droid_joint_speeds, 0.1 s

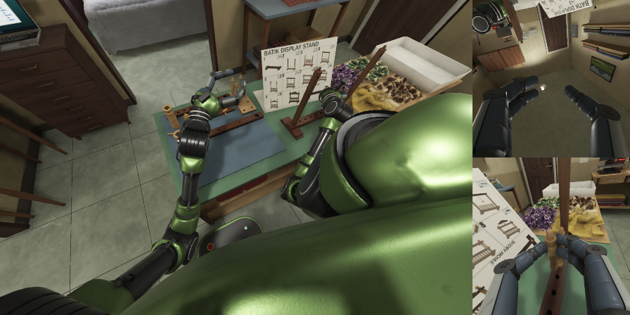R joints 55 13 112 32 -54 77, 457 -749 158, 31 -89 -33, -95 -31 -3, 11, tips 0 -14 145, 12 13 146, -12 14 146. L joints -41 13 123 -14 -26 -83, 492 -221 362, 24 -94 23, 91 30 27, 39, tips 0 29 145, 12 -28 146, -12 -27 146. Torso joints 485. Base. Head -26 61. Camera 92 -31 673, 43 -21 -88, -43 -90 0

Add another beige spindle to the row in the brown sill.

[-0.01, -0.02, -0.05, -0.03, 0.04, -0.02, 1.00, 0.000, 0.000, 0.000, 0.000, 0.000, 0.000, 0.000, 0.000, 0.000, 0.00, 0.00, 0.00, 0.00, 0.00, 0.00, 0.68, 0.000, 0.000, 0.000, 0.000, 0.000, 0.000, 0.000, 0.000, 0.000, 0.000, 0.000, 0.000, 0.00, 0.00, 0.00]
